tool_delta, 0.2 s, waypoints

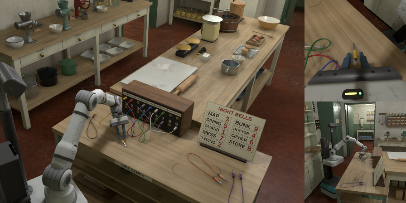R -117 1257 1540, 27 77 -58, -90 -1 -43, 27. Base. Camera 1297, 3 54 84, 100 -6 0

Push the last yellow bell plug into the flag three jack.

R492500516503500497500
